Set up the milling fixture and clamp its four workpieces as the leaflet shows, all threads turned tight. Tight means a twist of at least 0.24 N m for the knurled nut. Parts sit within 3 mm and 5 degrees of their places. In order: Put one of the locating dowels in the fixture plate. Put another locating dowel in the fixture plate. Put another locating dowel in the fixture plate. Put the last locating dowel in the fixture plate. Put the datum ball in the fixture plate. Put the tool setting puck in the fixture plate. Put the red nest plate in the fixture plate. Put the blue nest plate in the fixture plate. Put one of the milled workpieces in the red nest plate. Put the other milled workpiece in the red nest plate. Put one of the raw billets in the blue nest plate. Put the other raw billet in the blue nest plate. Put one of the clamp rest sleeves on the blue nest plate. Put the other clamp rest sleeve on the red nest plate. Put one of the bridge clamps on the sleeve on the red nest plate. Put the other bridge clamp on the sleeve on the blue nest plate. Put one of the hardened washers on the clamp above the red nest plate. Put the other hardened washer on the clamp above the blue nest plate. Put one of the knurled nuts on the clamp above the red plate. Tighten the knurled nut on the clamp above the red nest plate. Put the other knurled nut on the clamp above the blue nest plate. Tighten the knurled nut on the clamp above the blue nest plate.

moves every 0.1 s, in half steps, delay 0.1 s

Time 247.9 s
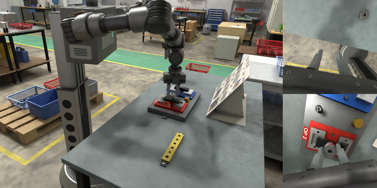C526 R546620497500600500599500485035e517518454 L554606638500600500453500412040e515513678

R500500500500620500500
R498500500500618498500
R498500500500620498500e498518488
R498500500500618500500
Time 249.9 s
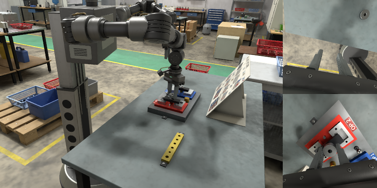C526 R546620497499600499462500592035e517527450 L554606638500600500453500412040e515513678

R502500502500596498500e500502500
R502500502500550498500
L500500500
hold
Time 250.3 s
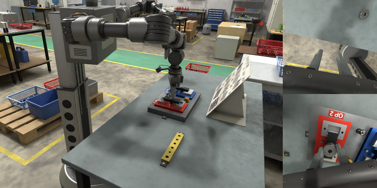C526 R546620497500600500505500600035e517527449 L554606638500600500453500412040e515513678

hold
R500500502500500500511
hold
hold
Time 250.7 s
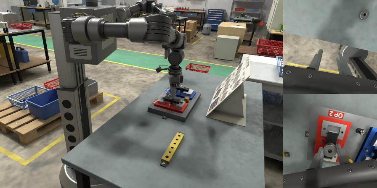C526 R546620497500600500505500600035e517527449 L554606637500600500453500412040e515513678

hold
R500498498500492500500
R500498498500456500500
R500500498500416500500
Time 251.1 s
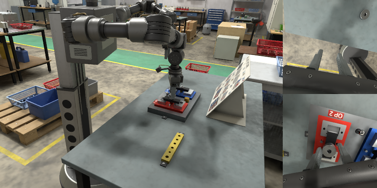C526 R546620497500600500494500600046e517527449 L554607638500600500453500412040e515513678

R500500500500394500500
R500500500500390500500e500476506
R500500500500390500500
R500498500500390500500
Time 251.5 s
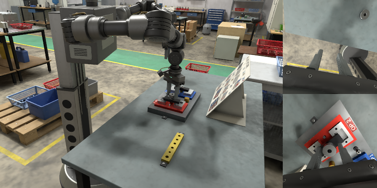C526 R546620497500600500427500568046e517523451 L554607638500600500453500412040e515513678

R500500500500390500500e500476510
R500500500500390500500
R500500500500390500500
R500498500500390502500e500476512
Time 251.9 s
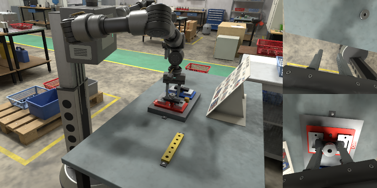C526 R546620497500600500400500507046e517519453 L554607638500600500453500412040e515513678

R500498498500390502500
R500500500500390500500
R498500500500388500500
R498500500500388500500e500492506
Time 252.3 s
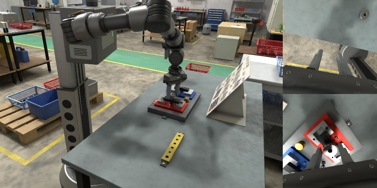C526 R546620497500600500431499428046e517514456 L554607638500600500453500412040e515513678

R500498500502390500500
R500500500502390500500e500504498
R500500500500390500500
R500500500500390500500e500506496
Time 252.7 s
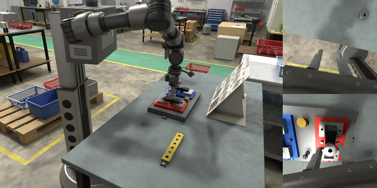C526 R546620497500600500501500400046e517514456 L554607637500600500453500412040e515513678

R500498500500388500500
R500500498500390500500e500502498
R500500498500390500500e500500500
R500500500500390500500
